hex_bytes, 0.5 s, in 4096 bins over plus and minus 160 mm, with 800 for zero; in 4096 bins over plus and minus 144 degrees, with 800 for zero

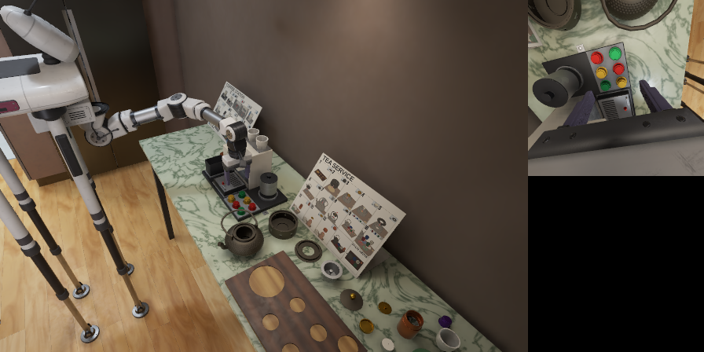R -78 782 965, 0 100 -1, -84 0 -54, 80. Base. Camera 964, 3 62 78, 100 -4 0

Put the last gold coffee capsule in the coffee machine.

done
